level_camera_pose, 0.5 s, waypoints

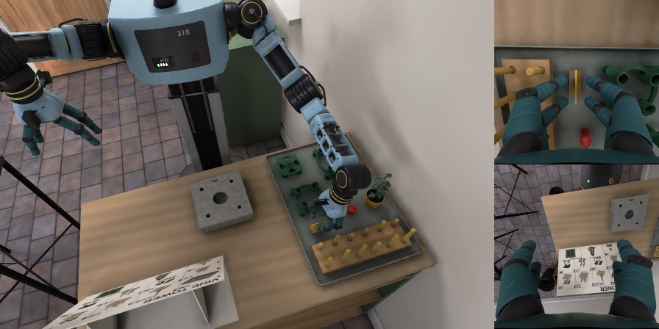R -440 505 453, 0 100 0, 99 0 16, 112, tips 19 -66 131, 19 66 131, -19 66 131, -19 -66 131. L 177 882 416, -24 97 -7, -28 0 96, 25, tips 19 21 131, 19 -21 131, -19 -21 131, -19 21 131. Base. Camera 951, -5 81 59, 100 6 0
R390626363500600500599500516112t500500500i500500500m500500500r500500500 L544721354476597493472500596025t500500500i500500500m500500500r500500500 B500500500

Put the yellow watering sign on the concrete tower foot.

L543725354476597493471500596024t500498500i500502500m500502500r500498500
